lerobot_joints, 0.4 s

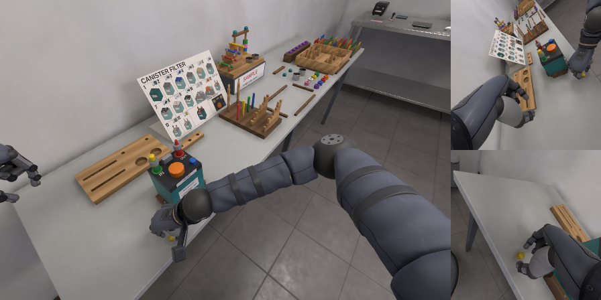R joints 75 10 -109 104 47 -41 37, 369 134 26, 0 0 -100, 26 97 0, 17, tips 15 24 124, 15 70 125, 7 43 74, -10 40 66, -22 39 60. L joints 109 101 -91 126 102 -69 -5, 384 370 292, 0 -1 -100, -85 53 -1, 13, tips 15 -28 124, 15 -67 126, 7 -44 74, -10 -40 66, -22 -39 60. Torso joints 770. Base. Head -6 46. Camera 130 -8 623, 69 -7 -72, -10 -99 0
{"right_j1.pos": 74.5, "right_j2.pos": 10.2, "right_j3.pos": -109.0, "right_j4.pos": 103.7, "right_j5.pos": 47.1, "right_j6.pos": -41.0, "right_j7.pos": 36.9, "right_grip.pos": 18, "right_thumb_x.pos": 15.2, "right_thumb_y.pos": 24.2, "right_thumb_z.pos": 124.3, "right_index_x.pos": 15.1, "right_index_y.pos": 69.7, "right_index_z.pos": 125.1, "right_middle_x.pos": 6.6, "right_middle_y.pos": 43.4, "right_middle_z.pos": 74.5, "right_ring_x.pos": -10.1, "right_ring_y.pos": 39.9, "right_ring_z.pos": 65.8, "right_little_x.pos": -21.7, "right_little_y.pos": 38.8, "right_little_z.pos": 59.6, "left_j1.pos": 108.7, "left_j2.pos": 101.1, "left_j3.pos": -90.6, "left_j4.pos": 126.4, "left_j5.pos": 101.6, "left_j6.pos": -69.3, "left_j7.pos": -5.3, "left_grip.pos": 13, "left_thumb_x.pos": 14.9, "left_thumb_y.pos": -27.7, "left_thumb_z.pos": 124.2, "left_index_x.pos": 15.4, "left_index_y.pos": -66.8, "left_index_z.pos": 125.7, "left_middle_x.pos": 6.5, "left_middle_y.pos": -43.8, "left_middle_z.pos": 74.2, "left_ring_x.pos": -9.8, "left_ring_y.pos": -40.3, "left_ring_z.pos": 66.0, "left_little_x.pos": -21.5, "left_little_y.pos": -39.3, "left_little_z.pos": 59.7, "t1.pos": 770.5, "forward.pos": 0.0, "left.pos": 0.0, "turn_left.pos": 0.0, "pan.pos": -5.7, "tilt.pos": 45.8}

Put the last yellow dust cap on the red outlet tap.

{"right_j1.pos": 73.4, "right_j2.pos": 10.2, "right_j3.pos": -109.4, "right_j4.pos": 102.7, "right_j5.pos": 46.0, "right_j6.pos": -40.4, "right_j7.pos": 36.6, "right_grip.pos": 17, "right_thumb_x.pos": 15.3, "right_thumb_y.pos": 26.2, "right_thumb_z.pos": 124.3, "right_index_x.pos": 15.1, "right_index_y.pos": 68.2, "right_index_z.pos": 125.1, "right_middle_x.pos": 6.5, "right_middle_y.pos": 43.4, "right_middle_z.pos": 73.7, "right_ring_x.pos": -10.1, "right_ring_y.pos": 40.0, "right_ring_z.pos": 65.8, "right_little_x.pos": -21.5, "right_little_y.pos": 38.7, "right_little_z.pos": 59.6, "left_j1.pos": 108.7, "left_j2.pos": 101.1, "left_j3.pos": -90.6, "left_j4.pos": 126.3, "left_j5.pos": 101.5, "left_j6.pos": -69.3, "left_j7.pos": -5.4, "left_grip.pos": 13, "left_thumb_x.pos": 14.3, "left_thumb_y.pos": -27.1, "left_thumb_z.pos": 124.4, "left_index_x.pos": 15.2, "left_index_y.pos": -66.6, "left_index_z.pos": 125.7, "left_middle_x.pos": 6.5, "left_middle_y.pos": -44.1, "left_middle_z.pos": 73.8, "left_ring_x.pos": -9.8, "left_ring_y.pos": -39.7, "left_ring_z.pos": 65.4, "left_little_x.pos": -21.1, "left_little_y.pos": -39.4, "left_little_z.pos": 59.1, "t1.pos": 770.5, "forward.pos": 0.0, "left.pos": 0.0, "turn_left.pos": 0.0, "pan.pos": -5.9, "tilt.pos": 45.7}
